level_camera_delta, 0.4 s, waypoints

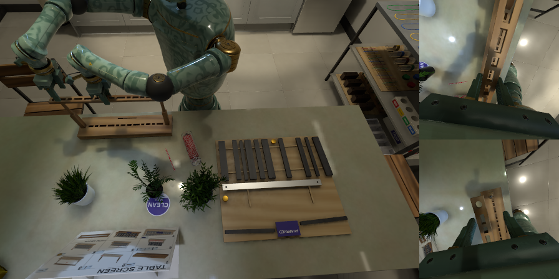R -610 693 595, -12 99 -2, -6 1 100, 60. L -423 722 589, 1 100 -1, -6 1 100, 30. Base. Camera 1013, 2 88 48, 100 -2 0

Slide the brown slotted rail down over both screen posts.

R500500500 L500521498499499501471 B500500500
